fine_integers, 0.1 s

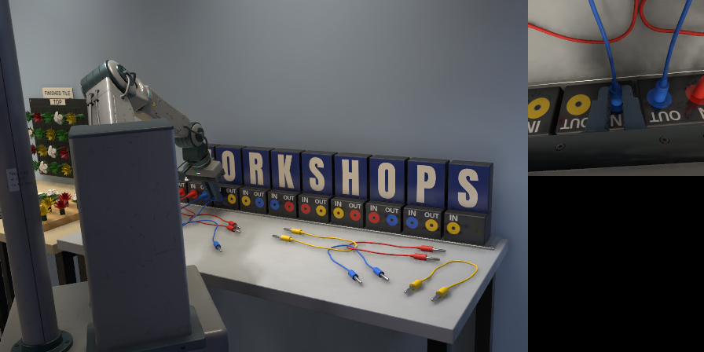R 690 -274 931, 29 -32 -90, 76 65 1, 13. Base. Camera -925 25 1371, 94 -26 -23, -28 -96 -5
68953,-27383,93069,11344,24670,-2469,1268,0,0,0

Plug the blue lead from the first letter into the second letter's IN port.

69850,-28665,93153,11345,24351,-2587,0,1,0,-7
